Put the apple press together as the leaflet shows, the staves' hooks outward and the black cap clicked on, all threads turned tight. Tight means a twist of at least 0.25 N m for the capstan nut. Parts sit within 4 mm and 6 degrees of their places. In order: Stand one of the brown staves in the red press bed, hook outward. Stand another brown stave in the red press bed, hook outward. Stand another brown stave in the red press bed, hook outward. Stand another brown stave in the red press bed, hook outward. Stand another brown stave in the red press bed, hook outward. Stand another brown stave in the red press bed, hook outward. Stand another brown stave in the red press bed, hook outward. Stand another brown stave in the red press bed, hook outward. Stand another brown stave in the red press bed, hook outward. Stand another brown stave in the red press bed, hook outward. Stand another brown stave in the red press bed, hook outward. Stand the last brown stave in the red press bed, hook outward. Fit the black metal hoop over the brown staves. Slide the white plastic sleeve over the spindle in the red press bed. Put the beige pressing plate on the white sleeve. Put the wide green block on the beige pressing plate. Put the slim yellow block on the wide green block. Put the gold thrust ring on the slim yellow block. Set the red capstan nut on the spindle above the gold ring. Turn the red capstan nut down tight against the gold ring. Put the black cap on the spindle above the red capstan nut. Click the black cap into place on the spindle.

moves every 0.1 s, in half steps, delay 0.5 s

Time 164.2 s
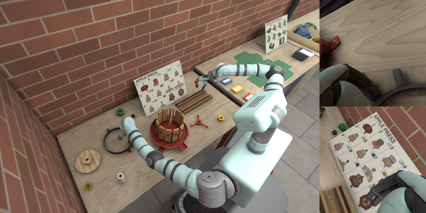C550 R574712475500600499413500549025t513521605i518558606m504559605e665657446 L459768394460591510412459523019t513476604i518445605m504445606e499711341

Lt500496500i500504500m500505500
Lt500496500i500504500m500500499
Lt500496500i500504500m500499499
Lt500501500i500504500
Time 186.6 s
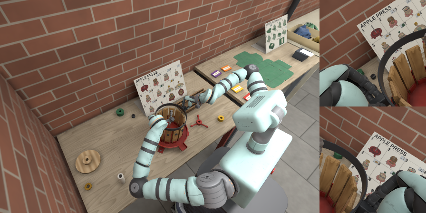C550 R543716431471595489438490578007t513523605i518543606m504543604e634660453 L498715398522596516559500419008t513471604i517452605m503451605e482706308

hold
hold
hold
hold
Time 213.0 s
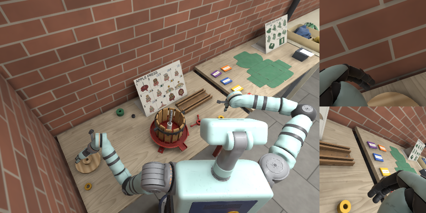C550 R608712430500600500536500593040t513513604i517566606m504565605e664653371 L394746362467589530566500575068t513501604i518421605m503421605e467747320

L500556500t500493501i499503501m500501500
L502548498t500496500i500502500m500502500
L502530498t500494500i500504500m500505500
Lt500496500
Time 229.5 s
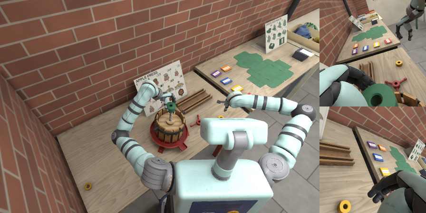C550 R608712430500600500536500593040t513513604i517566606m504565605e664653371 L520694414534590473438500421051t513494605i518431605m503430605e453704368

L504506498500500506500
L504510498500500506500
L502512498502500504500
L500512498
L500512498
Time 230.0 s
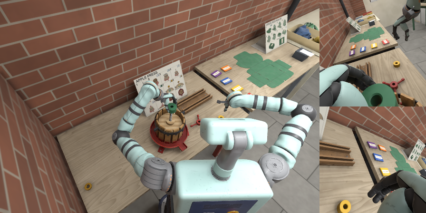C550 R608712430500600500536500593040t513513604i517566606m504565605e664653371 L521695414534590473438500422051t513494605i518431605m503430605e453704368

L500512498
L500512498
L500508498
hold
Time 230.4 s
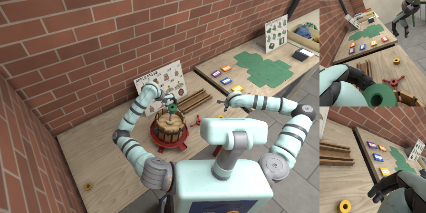C550 R608712430500600500536500593040t513513604i517566606m504565605e664653371 L521697414531591473438498422051t513494605i518431605m503430605e454704368

hold
L500528498
L500554498e510542484
L498564498e514550480
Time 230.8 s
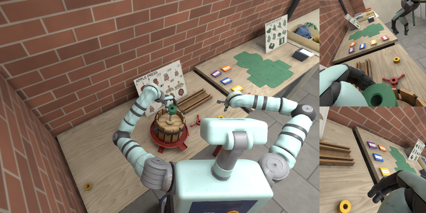C550 R608712430500600500536500593040t513513604i517566606m504565605e664653371 L521699414531591473438498422051t513494605i518431605m503430605e454706367

L498566498e512548476
L500562496e512542478
L500552496e512534480
L500540498e510524486
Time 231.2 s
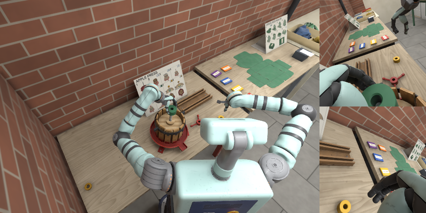C550 R608712430500600500536500593040t513513604i517566606m504565605e664653371 L522703414531591473438498422051t513494605i518431605m503430605e455711365

L500528498e506516492
L500514498e504506498
L500504498
hold
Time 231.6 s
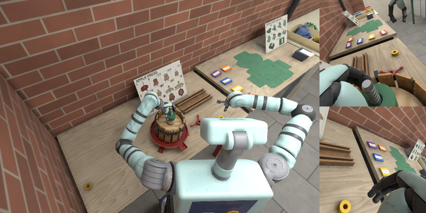C550 R608712430500600500536500593040t513513604i517566606m504565605e664653371 L521717414531591473438498422051t513494605i518431605m503430605e457721360

hold
R506518506502498504500t500497500i500502500m500503500 Lt501489500i498507500m501504500
R514538516504496510500t500492500i500508500m500509500 Lt500496500i499502500m500502500
R522558526506496514500t500490500i500510500m500510500 Lt500501500i500499500m500499500
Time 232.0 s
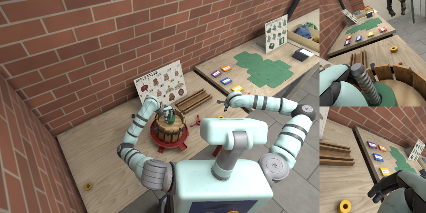C550 R608712430500600500536500593040t513513604i517566606m504565605e664652371 L521721414531591474438498422051t513494605i518431605m503430605e458723358

R527574534506496516500 Lt500501500
R531586540508494518500 Lt500502500i501498500m500498500
R533590543508494520500 L500496498t500502500i500498500m500497500
R533592543508494522500 L500472498t500505500i500493500m500493500
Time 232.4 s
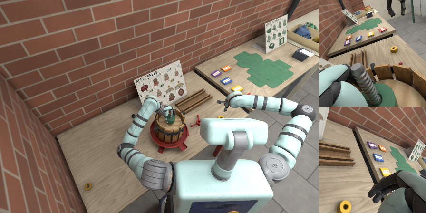C550 R609714431498600501535500594043t513512604i517567606m504567605e665656371 L521721414531591474438498422052t513494605i518430605m503430605e458723358

R533592541508492520500 L498448498t500507500i500491500m500491500
R531584536508494518500e500550502 L486446500502498502500t499505500i499493500
R526574530508496518500 L468458502504494504500t499502500
R514558518 L434478505506490508500e468478488
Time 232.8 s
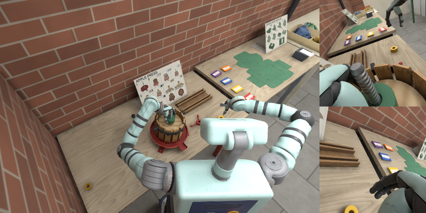C550 R615731440485599505532500595060t513503604i518576606m504575605e670668370 L521721414531591474438498422056t513497605i519428605m503429605e458723358

R506542506502498504500 L406494509510486512500e460486471
R500524500 L390502512512482516500e459490461
L384504514510482516500e461490461
L382506514510482516500e465490463
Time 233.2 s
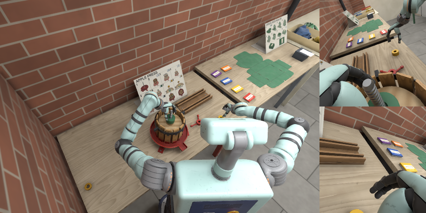C550 R621749449471595508527500596060t513503604i517576606m504576605e670679370 L519711414530592475439498421071t513503605i518420605m503420605e453714361

L382506514510482518500e471492466
L382506514510482518500e476492470
L384506514508482518500e482494476
L388506512508482518500e486496482
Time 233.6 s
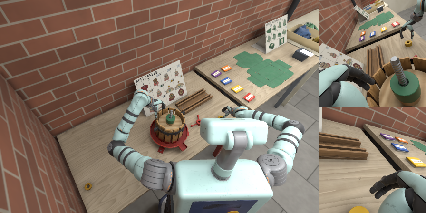C550 R622757450467594509526500597060t513503604i517576606m504576605e670683370 L498710417523596485449499414071t513503605i518419605m503419605e445712353

R500502498 L396504512508484518500e490496486
L418506511506486516500e494496492
L442504507504488512500e496496498
L470502502502494508500
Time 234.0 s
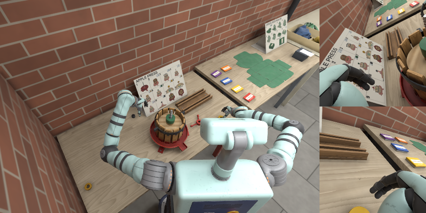C550 R622757450467594509526500597060t513503604i517576606m504576605e669683370 L472711421513599494461499408071t513503605i518419605m503419605e439711346

hold
hold
hold
hold
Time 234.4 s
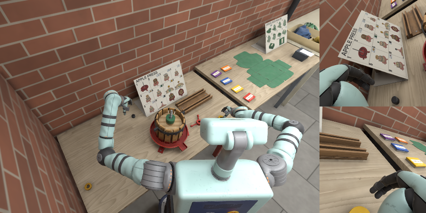C550 R622757450467594509526500597060t513503604i517576606m504576605e669683370 L451711424502600499472500404071t513503605i518419605m503419605e437711344

R500522496
R500542494t500502500i500499500m500499500
R502548496502502502500t500504500
R502544498t500508500i500497500m500497500
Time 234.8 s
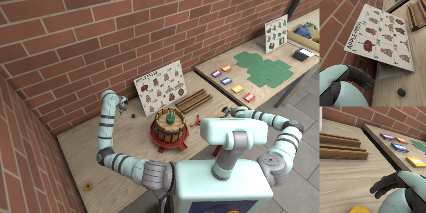C550 R622757450467594509526500597060t513503604i517576606m504576605e670683370 L449711424500600500473500404071t513503605i518419605m503419605e437710344

R500528498500500500500t500504500m500495500 L500502498
Rt500505500i500497500m500495500
R500502498t500504500i500497500m500495500
Rt500504500i500497500m500495500
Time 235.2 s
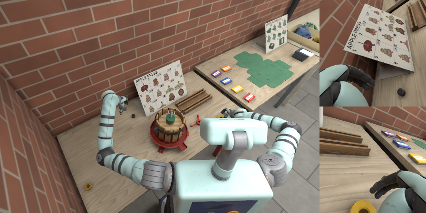C550 R622764450467594509526500596058t513504604i517575606m504575605e669688370 L449711424500600500473500404071t513503605i518419605m503419605e437710344

Rt500504500i500496500m500495500
Rt500504500i500496500m500495500
Rt500499500i500496500m499500500
Ri500495500
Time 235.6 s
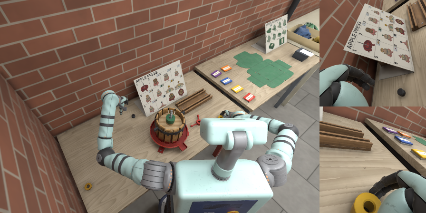C550 R622767450467594509526500596048t513511605i517572606m504570605e668690370 L449712424500600500473500404071t513503605i518419605m503419605e437710344

Ri500495500m500501500
Rt500504500i500499500m500498500
Rt500510499i500497499m500496499
Rt501515498i500494499m500495499
Rt501514498i500492499
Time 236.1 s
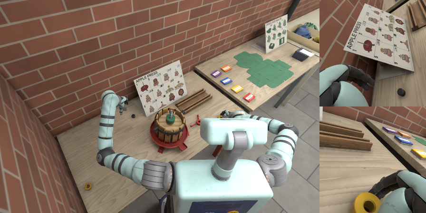C550 R622767450467594509526500596043t513511605i517566606m503567606e668690370 L449712424500600500473500404071t513503605i518419605m503419605e437711344

R500498498t501514498i500490499m501494499
R498484498t500510499i500493499m500495499
R494468498
R476458492500498500500m500496499
R454454483500496500500
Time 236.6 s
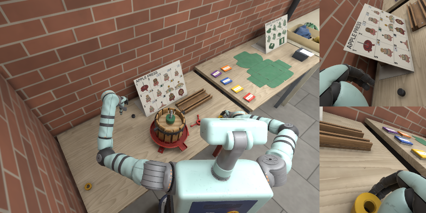C550 R622767450467594509527500596040t513514604i518566605m503566605e668690370 L449712424500600500473500404071t513503605i518419605m503419605e437711344

R432446475500496500500e494470510
R416438471500494500500e488468516
R410436469500494500500e482472520
R408436469500494500500t501513498i499493499m500495499e476472524
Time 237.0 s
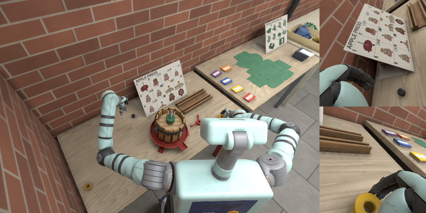C550 R620761449467594509526500597040t513513605i518565605m503565605e669687370 L449712424500600500473500404071t513503605i518419605m503419605e437710344

R406436469500492500500t501515498i499492499e470472528
R409436467500492500500t501515497e464472529
R409436467500492500500e460470529
R409434467500490500500e456466529
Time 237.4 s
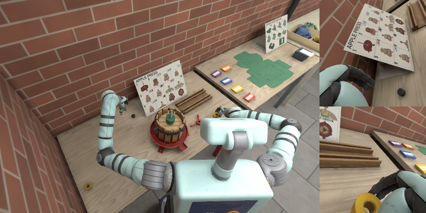C550 R603748443467594508522500597040t513513605i518565605m503565605e666681373 L449712424500600500473500404071t513503605i518419605m503419605e437711344

R408436467500490502500t501513498m501495499e450466529
R408436469498490502500t501511498i500493499
R410436469498488500500t501513498i500492499
R410436469500486500500t500514498i500491499m500494499
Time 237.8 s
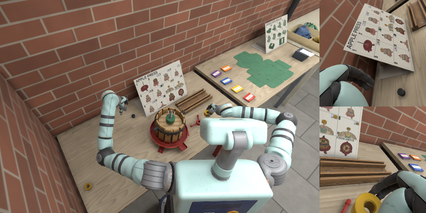C550 R582734437466594506517499599039t513514604i517565605m503565605e659675379 L449712424500600500473500404071t513503605i518419605m503419605e437710344

R410434471500484500500
R410434471500482500500
R410434469500478502500
R412436467500474502500
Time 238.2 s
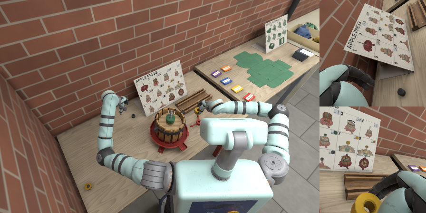C550 R562719430466594503509500600039t513513604i518565605m503565605e646667386 L449712424500600500473500404071t513503605i518419605m503419605e437710344

R418444467500472500500
R426456467500472500500
R438470469502474502500
R454484471502476502500
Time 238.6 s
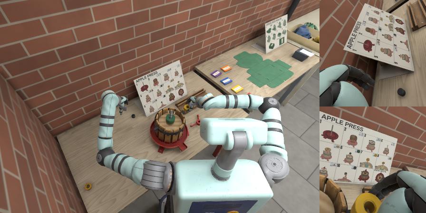C550 R542705423466594498495500600039t513513604i518565606m503565605e632659389 L449712424500600500473500404071t513503605i518419605m503419605e437710344

R474500480500484502500t501513498i499493499m501495499
R488512490t501510499i499494499m501496499
R496512496500498502500
hold
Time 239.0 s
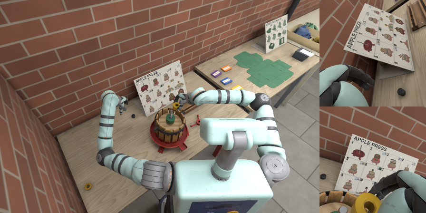C550 R525695416467594491475500597039t513513604i518565606m503565605e620655390 L449712424500600500473500404071t513503605i518419605m503419605e437710344

hold
hold
hold
hold
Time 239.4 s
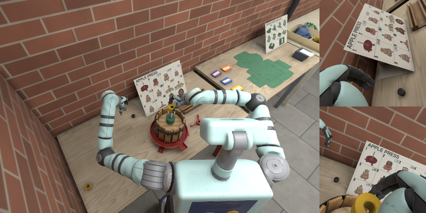C550 R521695414467594489467500595040t513513605i517565605m504565605e618657391 L449712424500600500473500404071t513503605i518419605m503419605e437710344

R504500498
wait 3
R502504498498500496500
R502508498494500492500
R502510500494500492500
R502510500
R502512498
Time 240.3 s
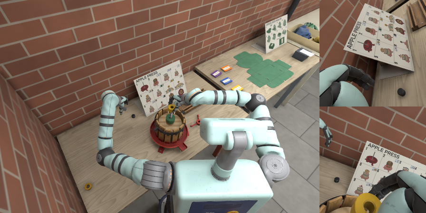C550 R521695414467594489467500595040t513513605i517565605m504565605e618657391 L449712424500600500473500404071t513503605i518419605m503419605e437710344

R502512496
R502512496
R502512498
R502510498t500512498i500494499 L502500498
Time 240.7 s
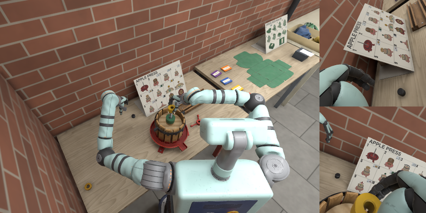C550 R521697414472595486468505594040t513513605i517565605m504565605e616657391 L449712424500600500473500404071t513503605i518419605m503419605e437710344

hold
hold
Rt500510498
hold
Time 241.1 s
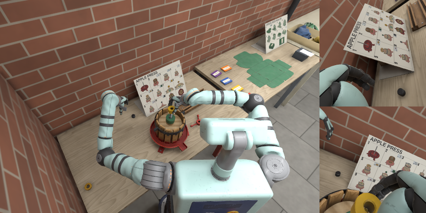C550 R521699414472595486468505594040t514513605i517565605m504565605e616658391 L449712424500600500473500404071t513503605i518419605m503419605e437710344

R502514498
R502538498
R502554498
R502556498
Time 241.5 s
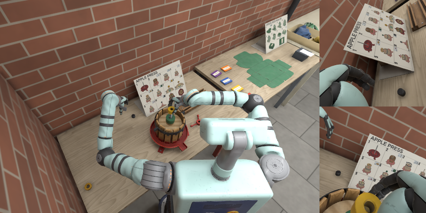C550 R521700414472595486468505594040t513513604i518565605m504565605e616659391 L449712424500600500473500404071t513503605i518419605m503419605e437710344

R502546498
R502532498
R502520498
R502510498
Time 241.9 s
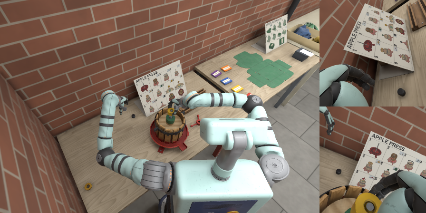C550 R521707414472595486467505594040t513513604i518565605m504565605e616663392 L449712424500600500473500404071t513503605i518419605m503419605e437710344

hold
Rt500512499
Rt500513498i500493499
Rt500507500i500497500m500498500 L498504488500496500500t500495500i500505500m501505500
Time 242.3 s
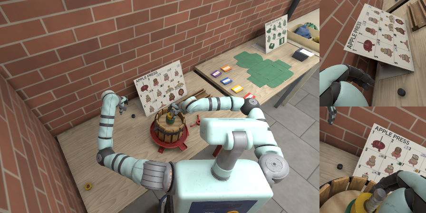C550 R521714414472595486467505594040t513513604i518565605m504565605e616667392 L449712424500600500473500404071t513503605i518419605m503419605e437710344

Rt500500499i499500500m500499500 L490512470500488500500
Rt500499500i500501500m500501500 L479522446500476500500i500505500m500505500
Rt500498500i500502500m500502500 L467532423500468500500t500496500i500504500m500504500e483528420
Rt500498500i500503500m500503500 L461540409500464500500t500498500i500501500m500501500e489536406
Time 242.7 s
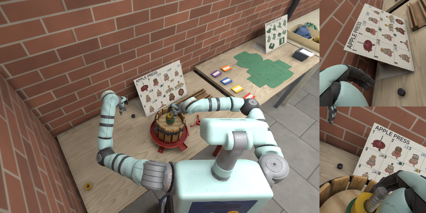C550 R521715414472595486467504594039t513513604i518565605m504565605e616668392 L449712424500600500473500404071t513503605i518419605m503419605e437710344

Rt500498500i500503500m500503500e498490500 L460544401500462500500t500493500i500504500m500502500e496534398
R502484498t500493500i500508500m500508500 L458544399498460500500t500499500i500501500m500501500e504532396
R502454498 L458544397498462500500t500495500i500504500m500503500e516532398
R510444500500502498500 L458544397498462500500t500501500i500499500m500501500e526532400
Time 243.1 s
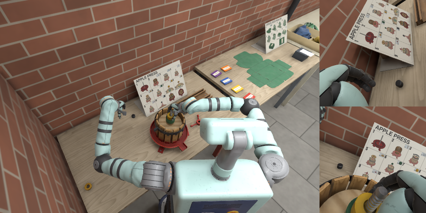C550 R521715414472595486467505594043t513510604i518566605m504566605e616668392 L444716414500600500489500401060t513498605i517425605m503425605e434715331

R526452502502506496500 L458544397498462500500e533532404
R554472507502512494500 L458544397498464502500e543532409
R586494511502520492500 L458544399498464502500e551530415
R610508516504524490500 L458544399498462500500e557526421
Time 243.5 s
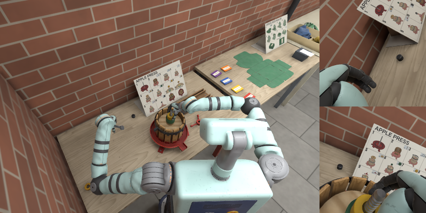C550 R521710414472595486468505594056t513505604i518573605m504573605e616664392 L434725392500600500518500402054t513494605i517428605m504427605e436723308

R620512518504526488500 L458546397498462500500e561524427
R622514520504528486500 L456546397498462500500e565522435
R622514520502526486500 L456546397498462502500e567520445
R624514520502526486500 L456546397498460502500e567516453
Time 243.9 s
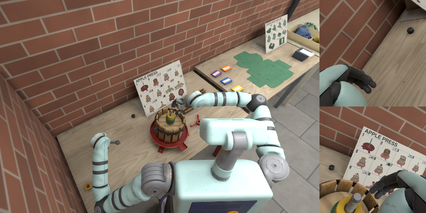C550 R532704416475596489477505597059t513503604i518575605m504575605e624657390 L424735370500600500545500410055t513494605i517427605m504427605e446730288

R624516520502526486500 L458546399498458500500e563514461
R622514520500526486500 L461544409500462500500e552510473
R622514520498528486500 L467540425500468500500e542510483
R620514520500528486500 L479538448498478500500
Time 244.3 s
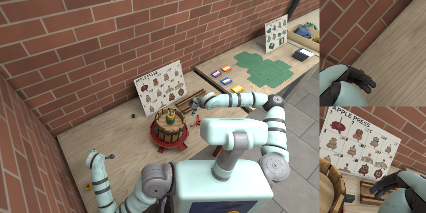C550 R558706421481598497496503600059t513503604i518575605m504575605e641654385 L415744348500600500568500427055t513494605i517427605m504427605e460735274

R616516520500526486500 L490536474
R600514516498524488500 L498528492498496502500
R576510511498520490500 L500514500
R546506507498512492500 L500506500500500500500
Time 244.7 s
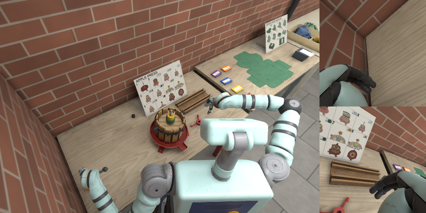C550 R585709425490600500517502599059t513503604i518575605m504575605e655652378 L406753329500600501586500448055t513494605i517427605m504427605e472738267

R518504502
hold
L500502498
hold
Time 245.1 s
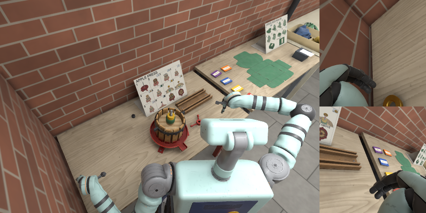C550 R607711429499600500534500594059t513503604i518575605m504575605e664653371 L405758326499600500588500453055t513494605i517427605m504427605e475739267

hold
hold
R498500500
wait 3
L494524500
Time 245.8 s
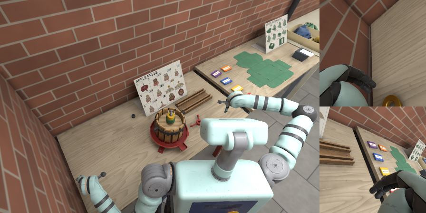C550 R609711429500600500535500594059t513503604i518575605m504575605e664653371 L405758326500600500588500452055t513494605i517427605m504427605e475739267

L490544502t500498500i500502500m500501500
L492552502t500497500
L498548500502500500500t500499500m500502500e512506502
L502530500t500496500i500505500m500505500e506500496
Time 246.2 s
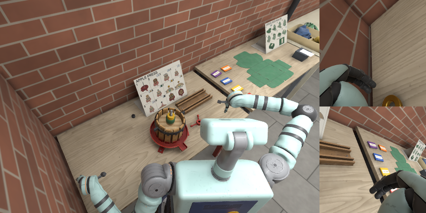C550 R609711430500600500535500594059t513503604i518575605m504575605e664653371 L405758326500600500588500452055t513494605i517427605m504427605e475739267

L502512498t500496500m500505500
Li500505500m500505500
L500502498t500496500i500505500m500505500
Lt500496500i500505500m500505500
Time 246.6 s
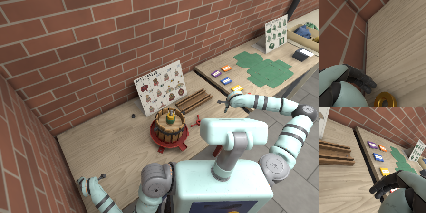C550 R609711430500600500535500594059t513503604i518575605m504575605e664653371 L403768327500600500588500453052t513493605i517428605m504428605e478741269

Lt500496500i500505500m500505500
Lt500496500i500505500m500505500
Lt500496500i500501500m500505500
Lt500501500m500503500
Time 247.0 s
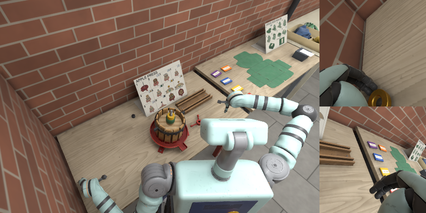C550 R609711430500600500535500594059t513503604i518575605m504575605e664653371 L403769326500600500588500453042t513489605i517434605m504434605e478741268

Lt500494499i500504499m500501499
Lt500489498i500508499m500503499
L500500500t501484497i500510498m500504498
L500486500i500509498
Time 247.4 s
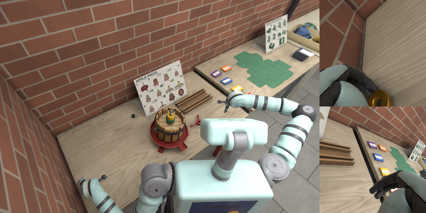C550 R609711430500600500535500594059t513503604i518575605m504575605e664653371 L403769326500600500588500453036t513487605i517438606m504439606e478741268

L504470504500502500500i500510498m500506499
L514466520500512500500
L525466542500524500500m500505499
L541464567500536500500
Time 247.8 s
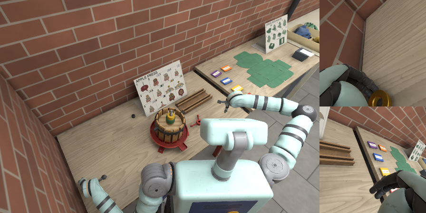C550 R609711430500600500535500594059t513503604i518575605m504575605e664653371 L403769327500600500588500453034t513485604i518439605m503439605e478741268

L551460583500544500500
L555456589500548498500e448490525
L559454591500548498500
L563452591502546500500
